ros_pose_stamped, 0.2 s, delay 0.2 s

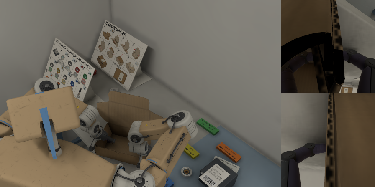R 439 -179 804, 55 1 -83, -1 100 0, 4, tips 0 -10 130, 0 11 130. L 439 40 807, 44 -4 -89, 3 100 -3, 21, tips 0 18 128, 0 -20 129. Base. Camera -470 -447 1983, 72 24 -65, 31 -95 0
right_pose: {position: {x: 0.4391, y: -0.1788, z: 0.8038}, orientation: {x: -0.006, y: 0.958, z: 0.003, w: 0.288}}
right_gripper: {position: 0.0038}
right_thumb: {thumb_x: 0.0000, thumb_y: -0.0098, thumb_z: 0.1297}
right_index: {index_x: 0.0000, index_y: 0.0106, index_z: 0.1302}
left_pose: {position: {x: 0.4394, y: 0.0401, z: 0.8070}, orientation: {x: 0.011, y: 0.973, z: -0.018, w: 0.229}}
left_gripper: {position: 0.0210}
left_thumb: {thumb_x: 0.0000, thumb_y: 0.0176, thumb_z: 0.1276}
left_index: {index_x: 0.0000, index_y: -0.0200, index_z: 0.1293}
base: {forward: 0.0000, left: 0.0000, turn_left: 0.000}

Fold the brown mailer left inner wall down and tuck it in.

right_pose: {position: {x: 0.4383, y: -0.1802, z: 0.7967}, orientation: {x: -0.007, y: 0.955, z: 0.000, w: 0.296}}
right_gripper: {position: 0.0000}
right_thumb: {thumb_x: 0.0000, thumb_y: 0.0082, thumb_z: 0.1164}
right_index: {index_x: 0.0000, index_y: -0.0165, index_z: 0.1083}
left_pose: {position: {x: 0.4405, y: 0.0428, z: 0.8048}, orientation: {x: 0.010, y: 0.973, z: -0.019, w: 0.232}}
left_gripper: {position: 0.0020}
left_thumb: {thumb_x: 0.0000, thumb_y: 0.0094, thumb_z: 0.1254}
left_index: {index_x: 0.0000, index_y: -0.0033, index_z: 0.1213}
